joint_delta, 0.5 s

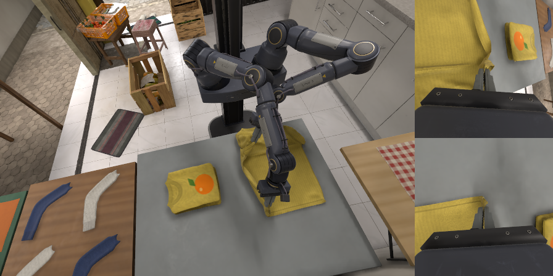R joints -34 94 -64 44 34 47 12, 713 -75 62, 36 -24 -90, -9 -97 22, 3. L joints 26 75 55 121 -131 46 104, 438 -43 111, 41 -50 -76, -24 -86 45, 3. Torso joints 573. Base. Camera 866 -241 911, -53 -1 -85, 20 97 -14

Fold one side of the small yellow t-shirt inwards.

R507561448400465571605497 L644516471513446390413499 T498
